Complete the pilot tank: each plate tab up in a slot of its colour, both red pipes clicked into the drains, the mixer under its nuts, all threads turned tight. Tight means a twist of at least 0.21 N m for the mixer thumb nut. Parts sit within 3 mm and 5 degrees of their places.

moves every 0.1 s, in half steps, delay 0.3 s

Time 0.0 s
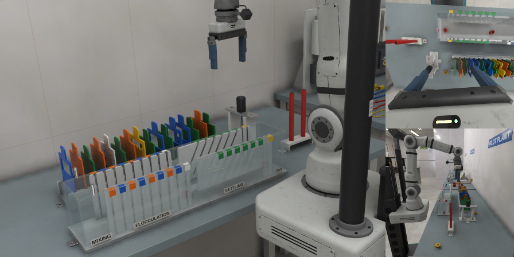C520 R522573592500600501424500435110e576496518

hold
B498500503
B492500510
B483500521
R502498496 B474499536
B466499549
B459499562
R499500499 B453498572
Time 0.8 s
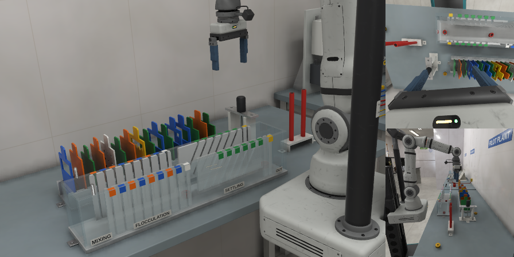C520 R524573585500600501426500433110e580496513

B448498582
B444497592
R499500499 B441495601
B441495606
R499500499500498500500 B443494608
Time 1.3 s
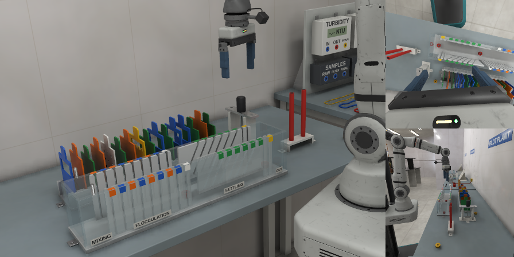C520 R528573557500600501438501422110e595496495

B445492608
B449491602
B455492592
B460490579
R500502503 B464488554
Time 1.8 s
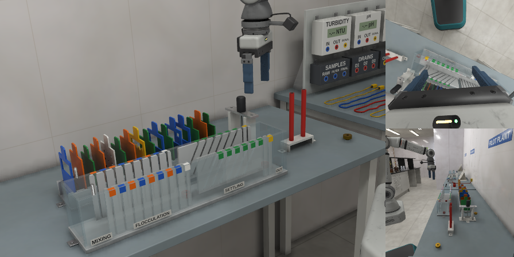C520 R537572518499600501460500409110e617496475

B473491534
R494502500500502500500 B483492518
B491490501
B500490496
R499500501 B507490497
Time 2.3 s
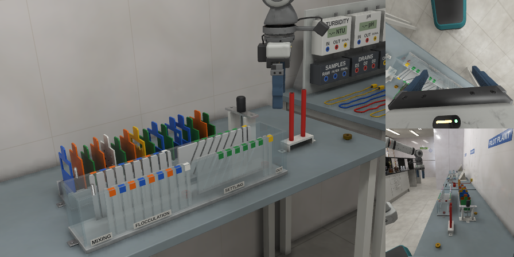C520 R542573491500600501478501403110e630496465

B514490502
B521491509
B528491516
B534492522
B539493524
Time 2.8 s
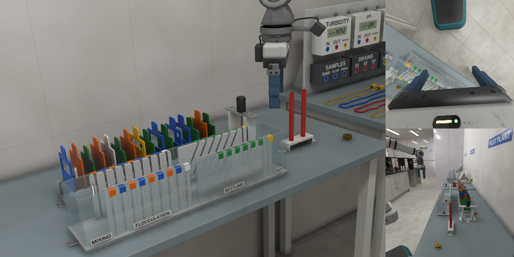C520 R540572497499600501474500403110e625496467

B544494528
R499500499 B549495531
B553496534
B555497538
B557499540
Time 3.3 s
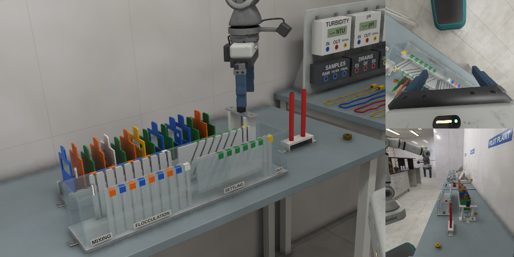C520 R520572502499600501474500403110e606496472

B558500541
B558502539
B557503538
B556504534
B554504529
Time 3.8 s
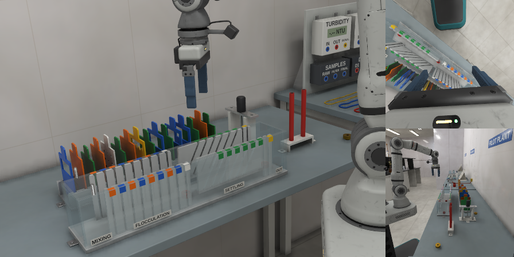C520 R491573505499600501478500402110e578496478

B550505526
B545505523
B540506517
R501500501 B534506512
B527506505
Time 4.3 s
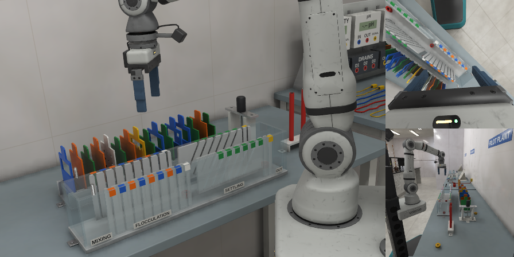C520 R464573503499600501484500401110e553496482

B521507498
B515507495
hold
hold
hold
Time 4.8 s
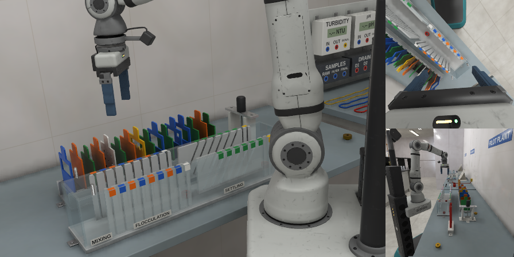C520 R450573501499600501488500401110e540496483

hold
hold
R484514518500510500460 B500500500
R467528535500520500460
R445544553500530500460
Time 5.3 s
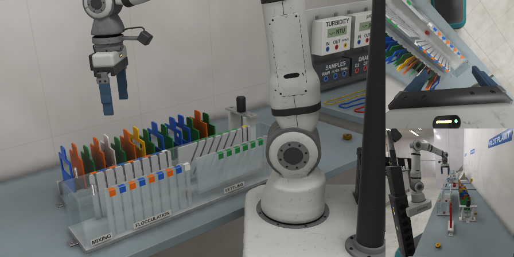C520 R450573502499600501487500401110e539496483

R436550561500536500460
R435554565500540500460
R433556569500540500460
R433556569500540500460
R432556567500540500460
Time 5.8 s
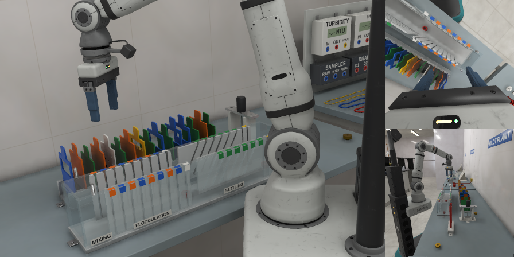C520 R437583514500600500462500407072e523499489

R433556566500540500462
R432556567501540501500
R433554566501538501500
R435552565501538501500
R443546557500532500500
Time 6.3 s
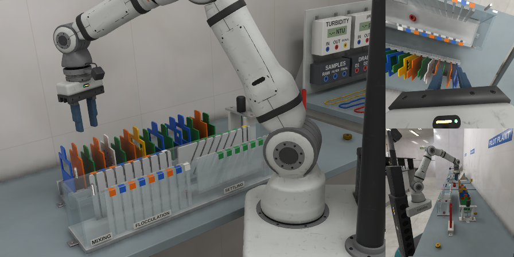C520 R420597531500600500433500426027e502509499

R457536545500526500500
R478520523
R493506507501506501500
hold
hold
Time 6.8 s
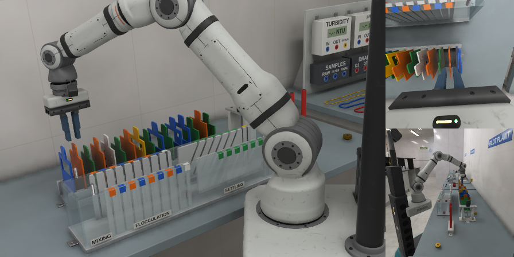C520 R408607544501600499417500445016e488520508

hold
R500516500501498501500
R501532499
R503544500503500500500
R500538500
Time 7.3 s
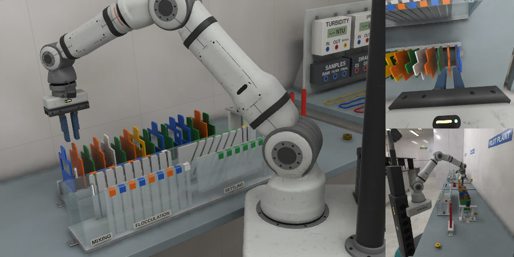C520 R408608544500600500416500445016e488520508

R500524500
R500508500
hold
R501498499500500500484
hold
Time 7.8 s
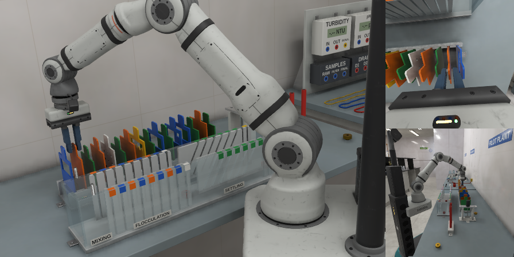C520 R408616544500600501417500445016e486521508

hold
hold
hold
hold
R500472500
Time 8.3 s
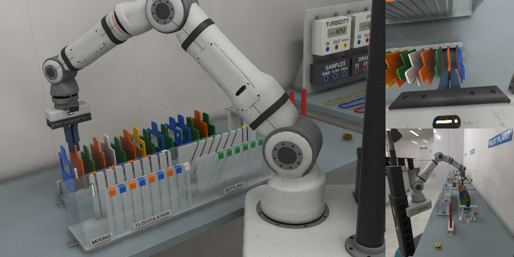C520 R408615544500600501417500445003e486521508

R500442500
R500408500
R501394499
R500386500
R501386499
R502386496
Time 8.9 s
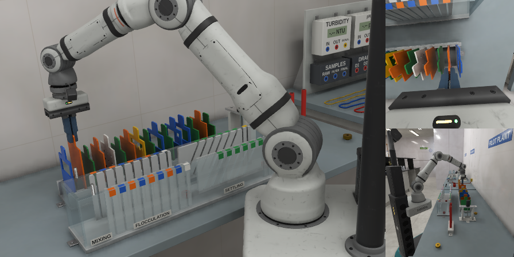C520 R408603544499600501416500445003e490518507

R506392486
R525416459
R543444431
R555474412
R558492407
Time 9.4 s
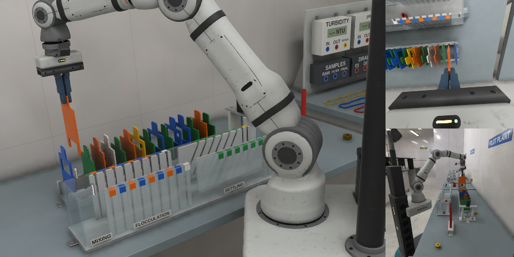C520 R409575542500600501416500445003e496513503

R558504404
R560504402497500500500
R560502402
R558502407497500497500
R549502420
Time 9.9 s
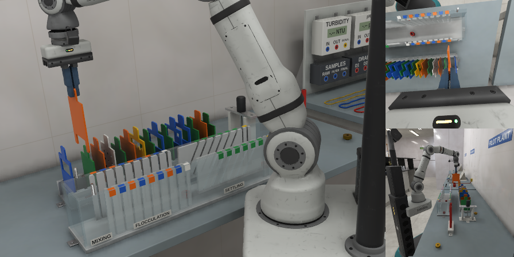C520 R423571519499600502416500445003e513502491

R537502439
R520502468
R508500488
hold
hold
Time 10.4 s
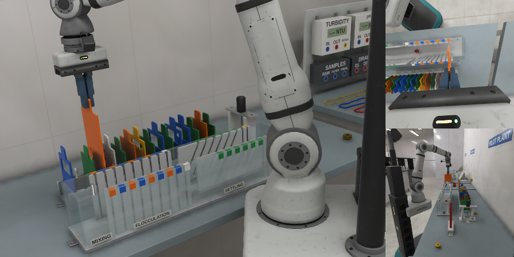C520 R435572500500600500417500445003e525498485

hold
R501530501500500503500
R503556500501500504500
R503558500
R501540499
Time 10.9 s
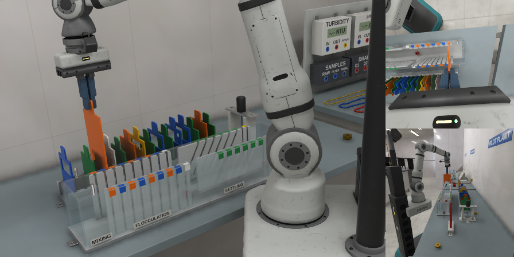C520 R435573499500600500417500445003e525498485

R500530500
R500532500
R500548500
R501570501
R500590500
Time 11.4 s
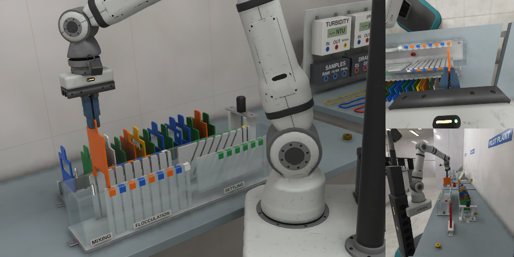C520 R436585499498600501417499445003e524499485

R499598501
R499592501
R500580503
R501556501
R500534500
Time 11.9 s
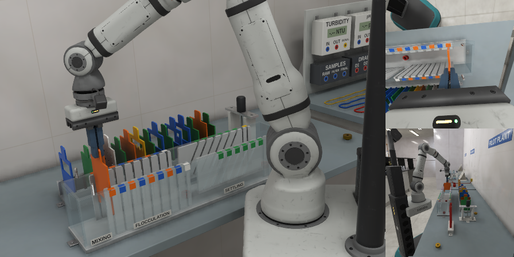C520 R435606499499600500417499445003e515501487

R500514500
hold
hold
R500500500500500500511
hold
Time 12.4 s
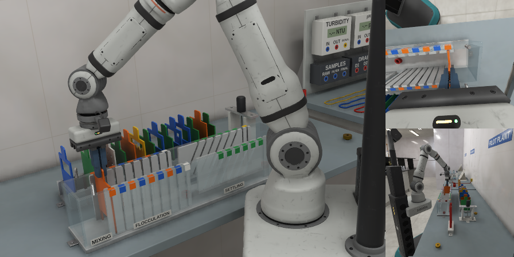C520 R435615499498600501417499445003e511503487

hold
hold
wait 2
R500486500
R500462500
R488446516500500500503
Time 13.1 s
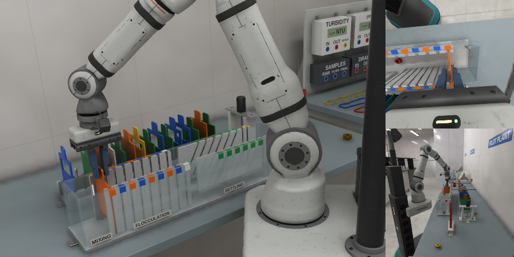C520 R435615499498600501417499445014e511503487

R467446541500500500503
R443466568499500499503
R428488581
R422504590
R422508592
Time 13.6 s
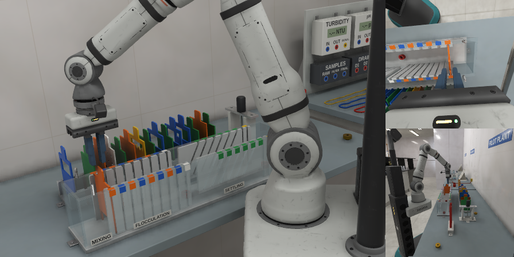C520 R431605504498600500417499445017e510503489

R422508592
R422508592
R428508584501500499500
R441506569
R461504546
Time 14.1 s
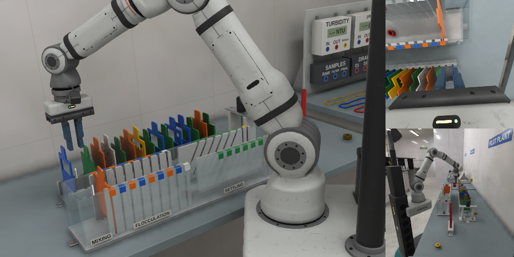C520 R412605527499600500417499445017e492515501

hold
R497500506
hold
hold
R501518499501500501500
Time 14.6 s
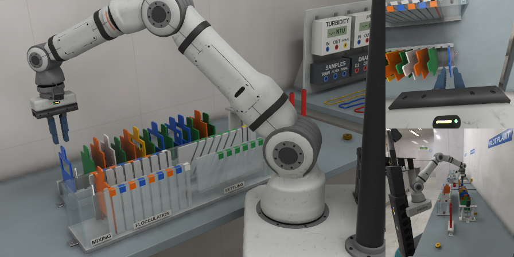C520 R401606540500600500417500445017e484523506

R501534499
R501544499501500501500
R500540500
R500526500
hold
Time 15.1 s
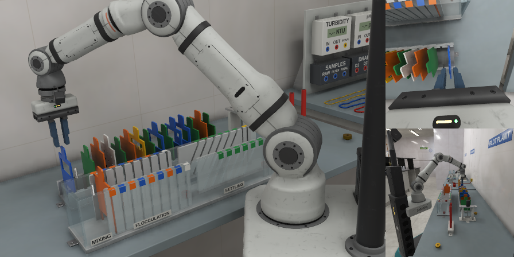C520 R401611539500600501417500445017e483523507

hold
R500500500500500500483
R500500500
hold
hold
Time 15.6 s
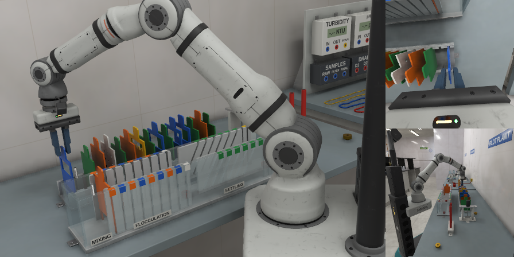C520 R401615539499600501417500445017e482524507

hold
hold
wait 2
R501470499
R501440499
R501406499
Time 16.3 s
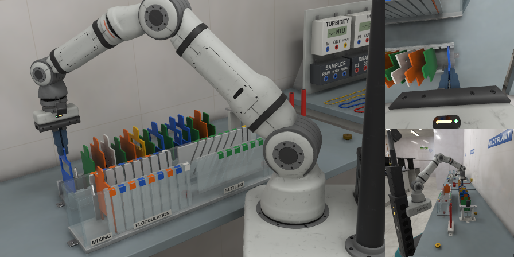C520 R401615539499600501417500445003e482524507

R500392500
R500384500
R501384499
R506386495
R513392488
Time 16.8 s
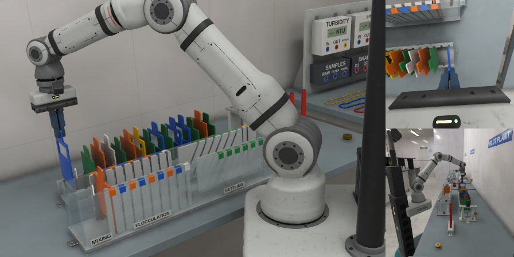C520 R402596539499600501417500445003e487520505

R537418466
R562448444
R579476426
R583492422
R584502423499500499500
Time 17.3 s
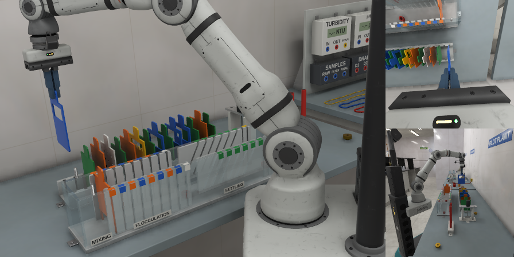C520 R407572535499600501416500445003e496512500

R584504423
R586502422
R582502423497500497500
R568502435
R553502452
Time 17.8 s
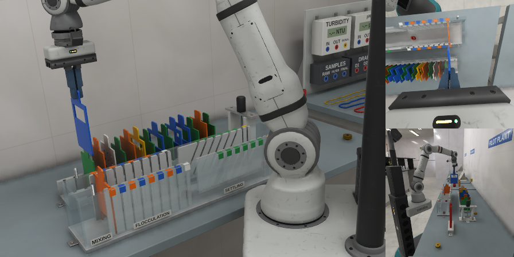C520 R427571515499600501417500445003e519500489

R530500473
hold
hold
hold
hold
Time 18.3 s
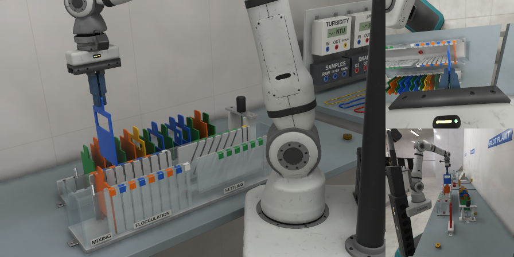C520 R441571503500600500417500445003e530497485

R501532499500500503500
R503560497501500504500
R504562499
R501540499
R500530500
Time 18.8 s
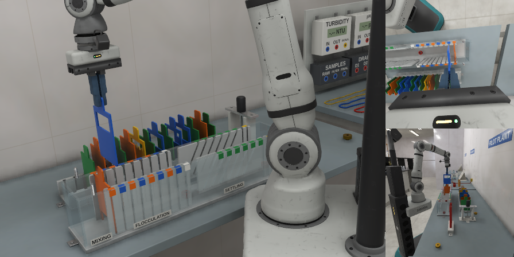C520 R441575503499600500417499445003e530497485

R500532500
R500548500
R500570500
R499590501
R499598501
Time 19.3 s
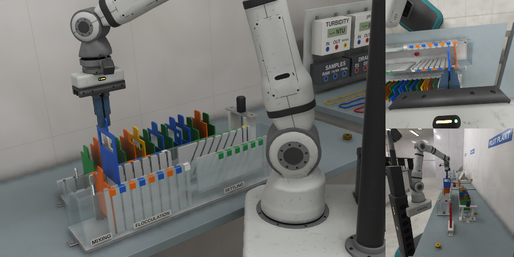C520 R441586503498600501417499445003e527498485

R500594500
R500580500
R500556500
R500534500
hold
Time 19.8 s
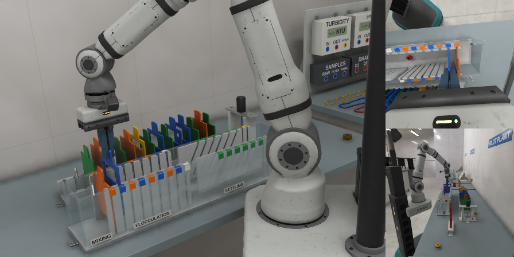C520 R441609503499600500417499445003e517501487

R500504500
hold
hold
R500502500500500500511
hold
hold
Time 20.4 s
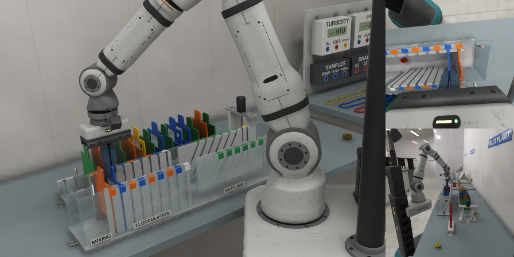C520 R441615503498600501417499445003e515501488

hold
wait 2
R500486500
R500462500
R492446518500500500503
R481446550500500500503
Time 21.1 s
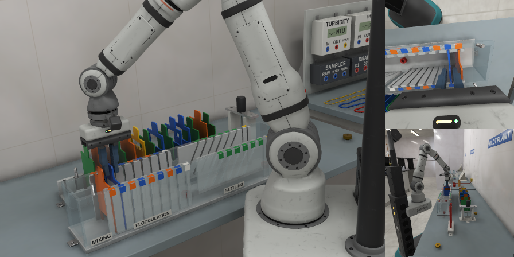C520 R441615503498600501417499445014e515501488

R468464583499500499503
R461486603
R458502611
R455508614
R456508615
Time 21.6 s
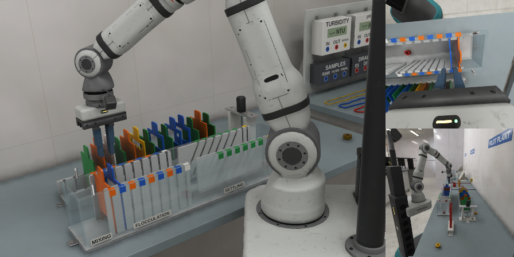C520 R436604514499600500417499445017e514502492

R456508615
R460506604500500500500
R465506586
R477504558
R490502528
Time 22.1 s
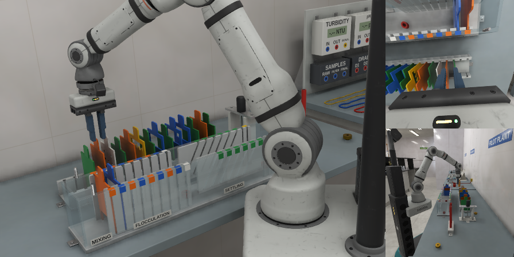C520 R425606543499600500417499445017e500511506

hold
hold
hold
R501518499501500499500
R501536499503500500500
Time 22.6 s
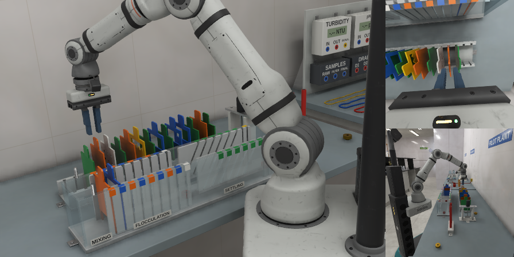C520 R421606553499600499417499445017e497514510

R500546500
R500540500
R500526500
hold
hold
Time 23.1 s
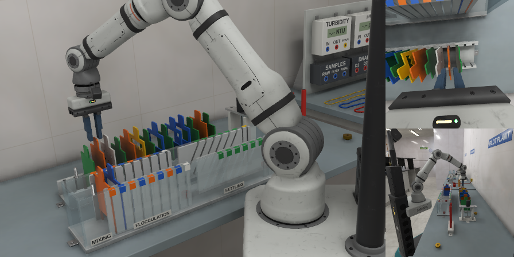C520 R421613553499600501417500445017e495516511

R501498499500502500483
hold
R500500500500500500500
hold
hold
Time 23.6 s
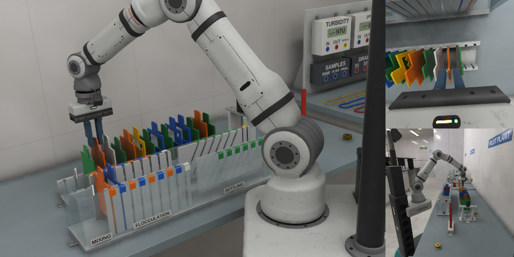C520 R421615553499600501416500445016e494516511

hold
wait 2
R500472500
R500442500
R501408499
R501394499
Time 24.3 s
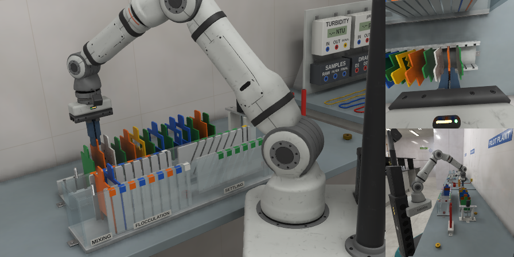C520 R421615553499600501416500445003e495516511

R500386500
R499386499
R503388494
R506392486
R522416459
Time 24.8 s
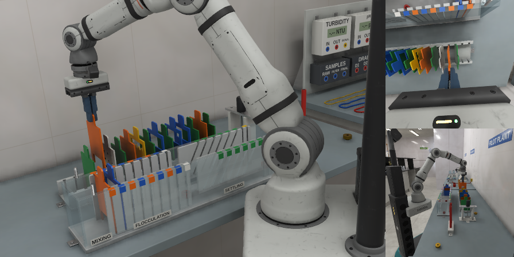C520 R422591552499600501416500445003e501511507

R536444430
R550474409
R554492402
R554504399499500499500
R553504398
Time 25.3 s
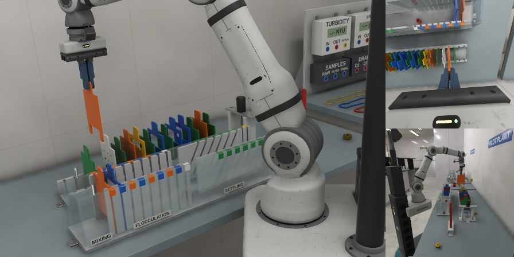C520 R427570542499600501416500445003e512504499

R554502399
R553502403499500499500
R545502419
R533502438
R517502465
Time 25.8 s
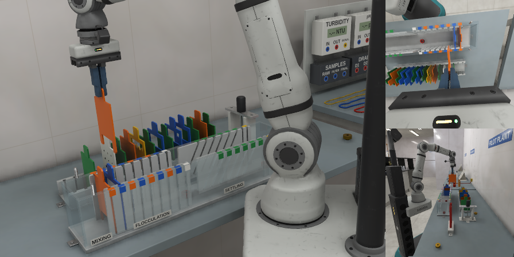C520 R440571517499600501416500445003e529498487

hold
hold
hold
hold
R503530500
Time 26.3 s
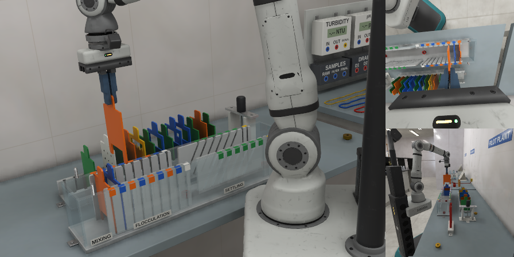C520 R446572506500600501416500445003e534497485

R504558499500500503500
R504560499
R503540500
R503530500
R500532500
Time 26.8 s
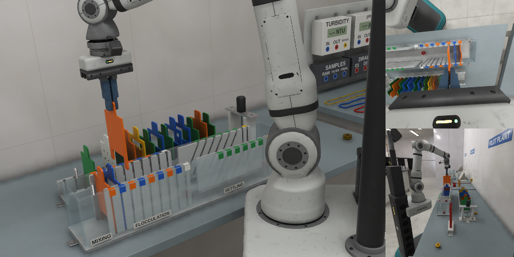C520 R446579506499600500416499445003e534497485

R500548500
R500568500
R500590500
R500598500
R500594500
